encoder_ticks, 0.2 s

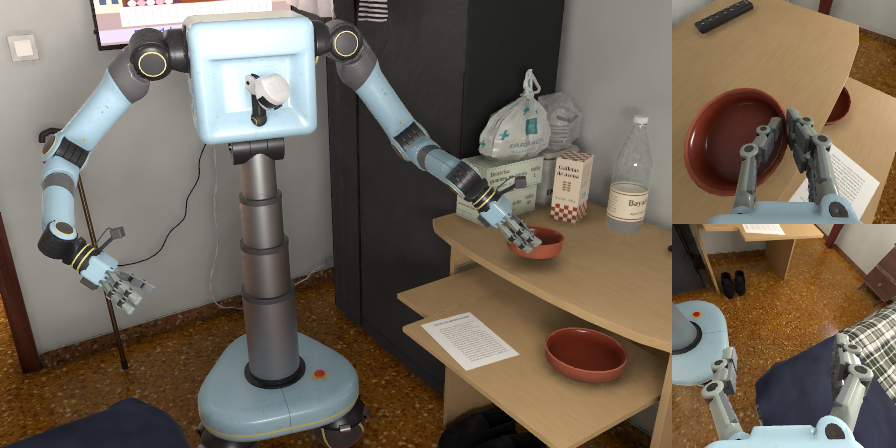R joints -17 45 93 102 -58 74, 358 -329 183, 35 72 -59, 93 -25 25, 104. L joints 1 34 94 -9 -65 -123, 483 574 226, 48 59 -64, 73 -67 -7, 6. Torso joints 466. Camera 1650 -243 876, -88 25 -40, 28 96 -3
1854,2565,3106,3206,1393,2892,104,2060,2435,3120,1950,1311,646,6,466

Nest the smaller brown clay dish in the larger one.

1855,2564,3105,3207,1392,2891,104,2135,2373,3094,1914,1286,573,0,466
